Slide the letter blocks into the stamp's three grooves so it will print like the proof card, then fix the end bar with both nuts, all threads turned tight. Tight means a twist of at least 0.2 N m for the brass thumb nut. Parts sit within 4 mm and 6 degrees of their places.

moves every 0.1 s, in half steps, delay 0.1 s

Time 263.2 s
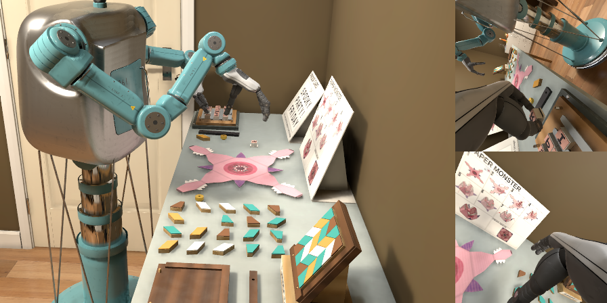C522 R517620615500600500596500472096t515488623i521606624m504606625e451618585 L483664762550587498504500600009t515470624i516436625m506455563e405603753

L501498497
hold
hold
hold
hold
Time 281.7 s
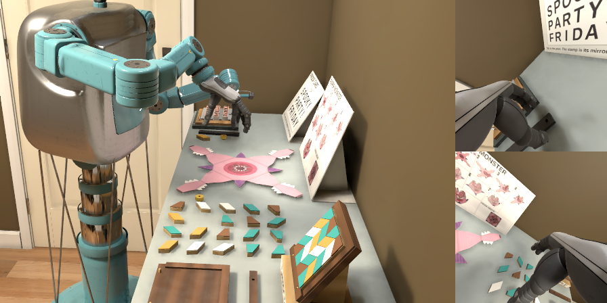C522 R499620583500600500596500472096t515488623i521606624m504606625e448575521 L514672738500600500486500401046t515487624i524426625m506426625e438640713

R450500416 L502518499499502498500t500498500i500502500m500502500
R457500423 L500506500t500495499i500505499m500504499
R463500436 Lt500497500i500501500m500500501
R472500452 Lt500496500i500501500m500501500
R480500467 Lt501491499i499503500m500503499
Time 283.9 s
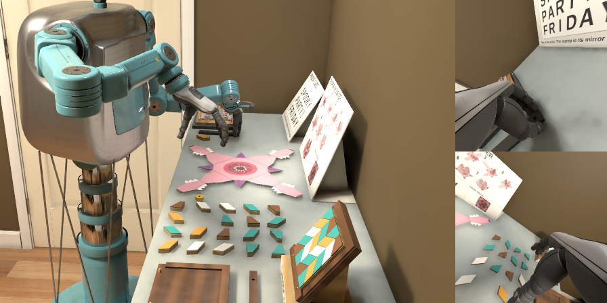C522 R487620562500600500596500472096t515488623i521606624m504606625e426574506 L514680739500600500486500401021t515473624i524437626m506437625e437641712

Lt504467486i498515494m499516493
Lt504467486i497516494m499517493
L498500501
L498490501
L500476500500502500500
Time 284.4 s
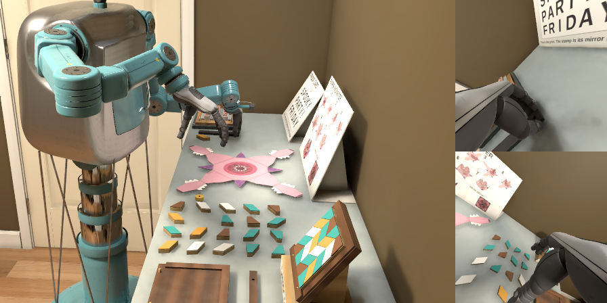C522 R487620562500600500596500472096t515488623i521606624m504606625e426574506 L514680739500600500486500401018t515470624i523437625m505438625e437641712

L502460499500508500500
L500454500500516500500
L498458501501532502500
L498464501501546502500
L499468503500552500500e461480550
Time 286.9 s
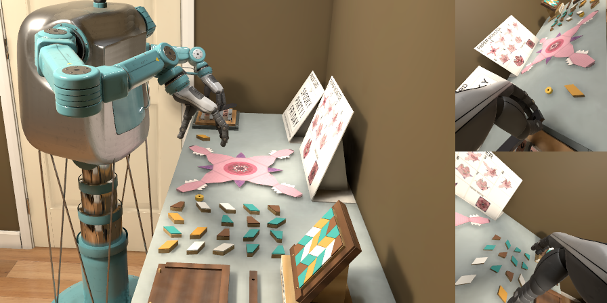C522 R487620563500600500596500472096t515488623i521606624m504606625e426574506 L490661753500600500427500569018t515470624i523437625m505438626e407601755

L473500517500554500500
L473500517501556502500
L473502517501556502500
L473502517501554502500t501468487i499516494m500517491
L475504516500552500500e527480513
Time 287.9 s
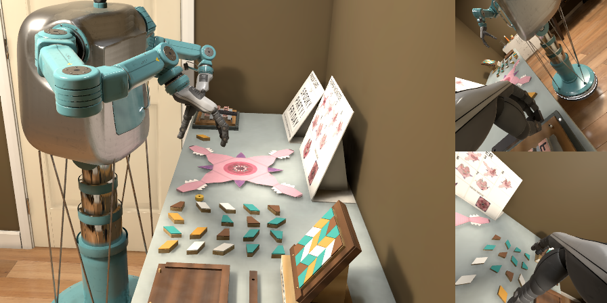C522 R487620562500600500596500472096t515488623i521606624m504606625e426574506 L477663761500600500502500600017t512470624i524439625m506437626e420596760

L496502502502502499500
hold
hold
hold
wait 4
L499506503497498499500t506468487m499519490
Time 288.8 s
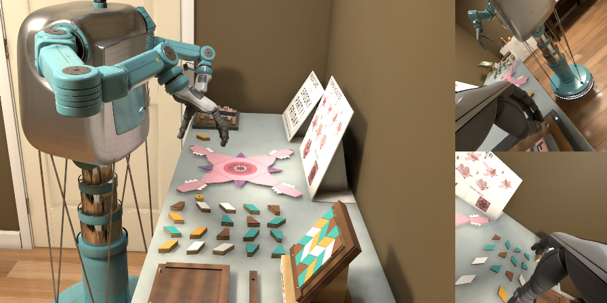C522 R487620563500600500596500472096t515488623i521606624m504606625e426574506 L476663761500600500504500600018t513470624i523438625m506437626e419596760

L498512508496494497500
L497516511497492495500
L498516508497490495500
L498516505
L499514503
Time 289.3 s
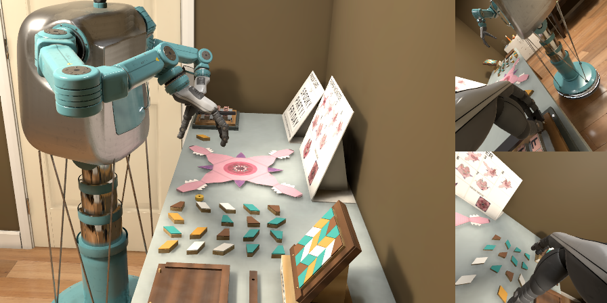C522 R487620563500600500596500472096t515488623i521606624m504606625e426574506 L476667763503600498498502600018t515471624i523438625m505438625e419598759

L501508502500502500500
L500506500500506500500
L500504500500506500500
hold
L500500500500498500500
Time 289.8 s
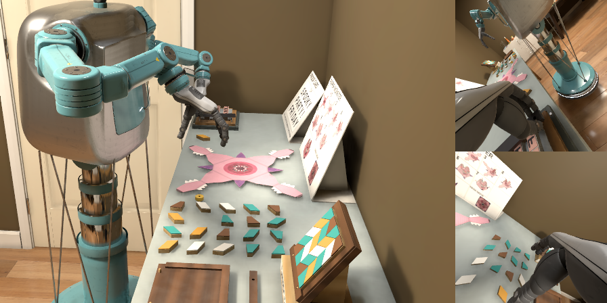C522 R487620562500600500596500472096t515488623i521606624m504606625e426574506 L476669763503600497501502600018t515471624i523438625m505438625e420599759

L497500499500494500500
L497500499500492500500
hold
L500500500500502500500
L500500500500508500500
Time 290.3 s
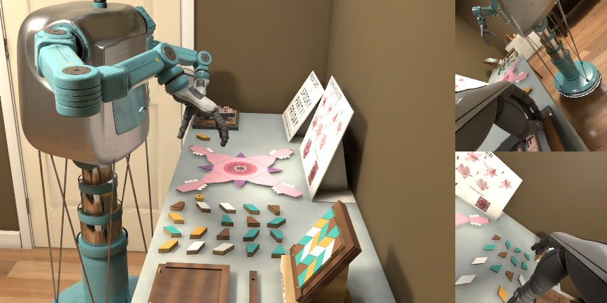C522 R487620563500600500596500472096t515488623i521606624m504606625e426574506 L475669763503600498497503600018t515471624i523438625m505438625e419599758

L498500501499508498500
hold
L498500501500498500500t503468487i498515494m500517491
L500500500500494500500
L499500498500492500500
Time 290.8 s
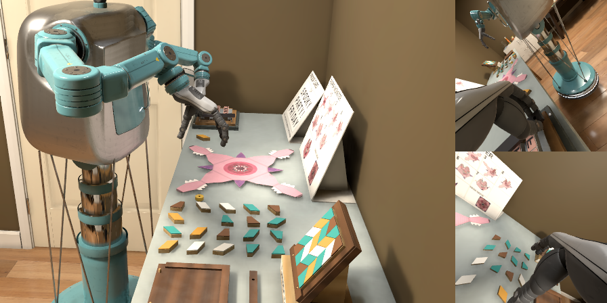C522 R487620563500600500596500472096t515488623i521606624m504606625e426574506 L475669763503600497499503600018t515471624i523438625m506438625e419599758

hold
L500502500501502502500
L502504499501506502500
L502504499
L502502499500502500500
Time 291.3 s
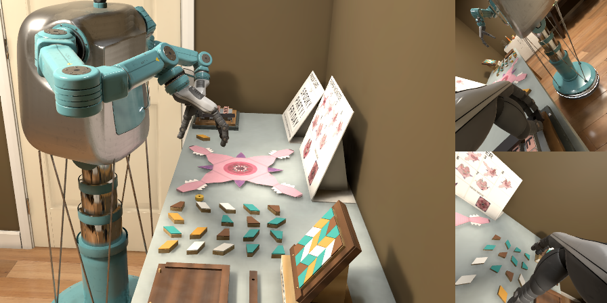C522 R487620562500600500596500472096t515488623i521606624m504606625e426574506 L475669763502600498499502600018t515471624i523438625m506438625e420599758

L501500502500500500500
L501500502500498500500
L502500504
L501502502500498500500
L502502499500500500500
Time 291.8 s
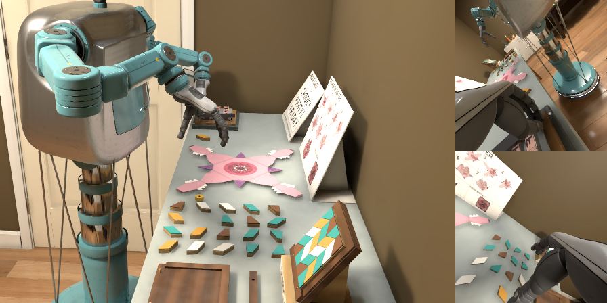C522 R487620562500600500596500472096t515488623i521606624m504606625e426574506 L476670763502600498498503600018t514471624i523438625m506438625e420599758

L501502497500502500500
L501500497
L501500497500502500500
L500502500
L498504501
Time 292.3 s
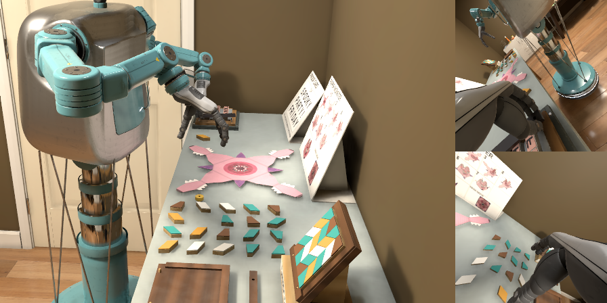C522 R487620562500600500596500472096t515488623i521606624m504606625e426574506 L476670763502600498500502600018t514471624i523438625m506438625e420600758

L498504501499498498500
L498506501
hold
L498504501502500499500
hold
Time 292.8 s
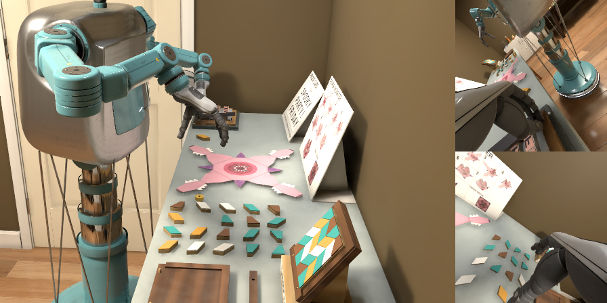C522 R487620562500600500596500472096t515488623i521606624m504606625e426574506 L475671763504600498499502600018t514471624i523438625m506438625e420600758

hold
hold
L500496500
L500492500499500503500
L499492498498500505500
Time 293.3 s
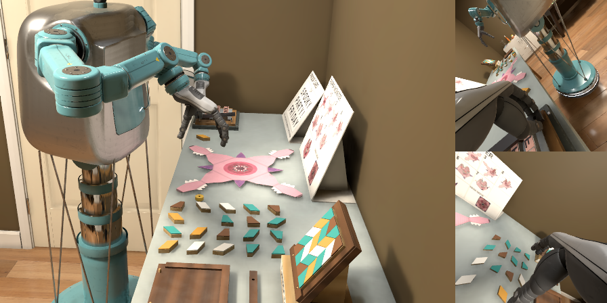C522 R487620562500600500596500472096t515488623i521606624m504606625e426574506 L475670763503600498499502600018t514471624i523438625m506438625e419600758

L499496498498502505500
L499500498500504504500
L499500498
L499500503500498500500
L500500504500492500500
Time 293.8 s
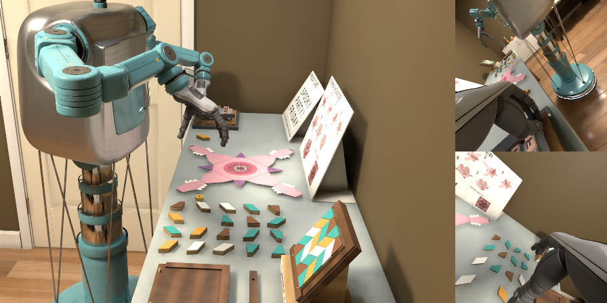C522 R487620562500600500596500472096t515488623i521606624m504606625e426574506 L475669763500600498500502600018t514471624i523438625m506438625e421599759

L503502505500492500500
hold
L502500499500502500500e501492502
L500500496500506500500
L500500496500508500500
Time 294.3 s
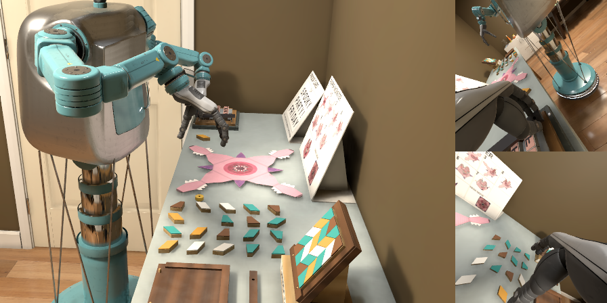C522 R487620563500600500596500472096t515488623i521606624m504606625e426574506 L475670763500600498499502600018t514471624i523438625m506438625e421599759

L501500497
L501500502500498500500
L502500504500492500500
L502500504500492500500
L502500504500494500500
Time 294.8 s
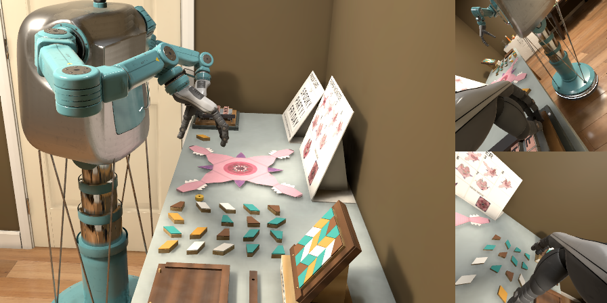C522 R487620562500600500596500472096t515488623i521606624m504606625e426574506 L476670763500600498498502600018t513471624i523438625m506438625e421599759

L502500499500502500500
L501500497500508500500
L500500496500508500500
L501502497
L500502500500498500500
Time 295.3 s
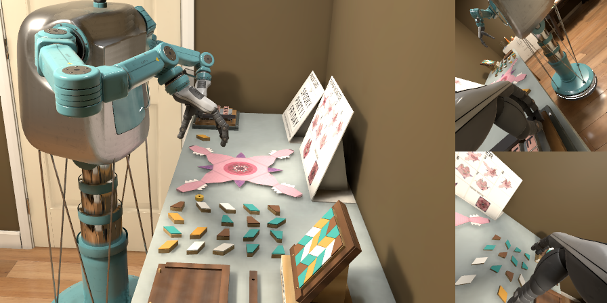C522 R487620563500600500596500472096t515488623i521606624m504606625e426574506 L476670763500600498501502600018t514471624i523438625m506438625e422599759

L502500504500492500500
L503502505500492500500
L502502504500494500500
L500502500501500497500
L496504497500506496500
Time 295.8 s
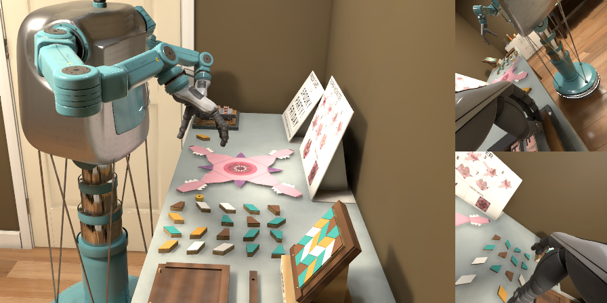C522 R487620562500600500596500472096t515488623i521606624m504606625e426574506 L476670764501600498497502600018t513471624i523438625m506438625e421599759

L496506497500506496500
L497506499500500496500
L498504501
hold
L500502500
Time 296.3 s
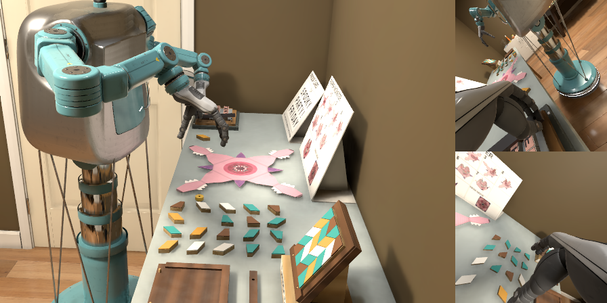C522 R487620562500600500596500472096t515488623i521606624m504606625e426574506 L475671763504600498499502600018t514471624i523438625m506438625e419600758

hold
hold
hold
L500494500498500496500
L498488501499500494500
L498484501t505467487m499517492
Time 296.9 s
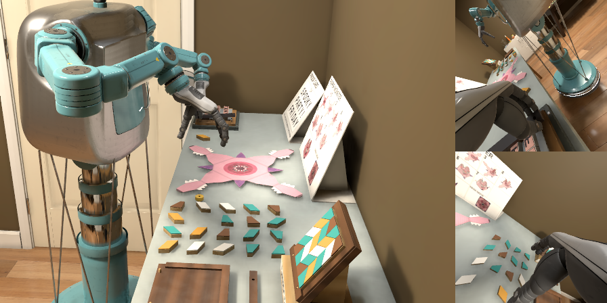C522 R487620563500600500596500472096t515488623i521606624m504606625e426574506 L475670763506600497499503600018t514471624i523438625m506438625e418600758

L500480500
L500480500
L499480498
L499480494
L500482491
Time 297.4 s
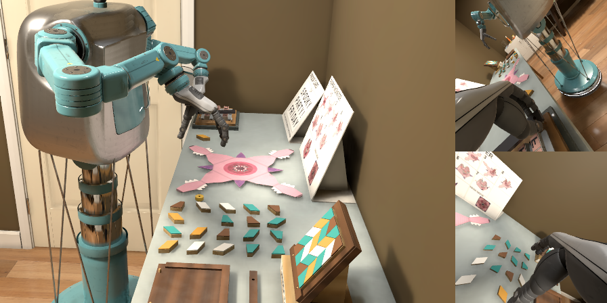C522 R487620563500600500596500472096t515488623i521606624m504606625e426574506 L475665763507600497499503600018t514471624i523438625m505438625e416598758

L500488491
L501496493
L500500496
hold
hold
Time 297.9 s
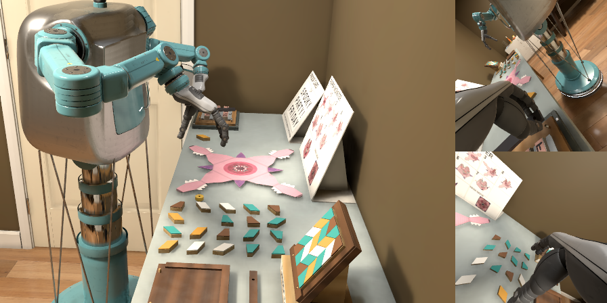C522 R487620563500600500596500472096t515488623i521606624m504606625e426574506 L475663761507600497499503600018t514471624i523438625m505438625e415598758

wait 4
L500500500502504499500
L500500500503506501500
L502500499504508503500
L502500499505508504500e511486508
L502498499504506503500
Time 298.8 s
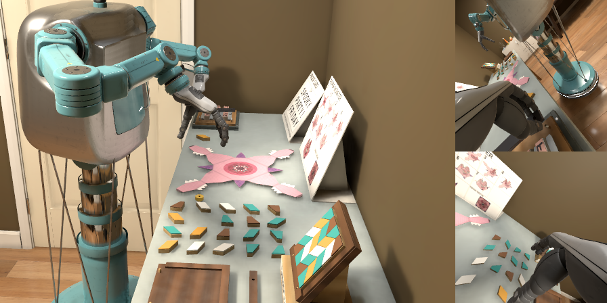C522 R487620563500600500596500472096t515488623i521606624m504606625e426574506 L475663761505600499504500600018t514471624i523438625m505438625e416597759

L502500499503504501500
L502500499503502501500
L500500500
hold
hold
Lt503467486
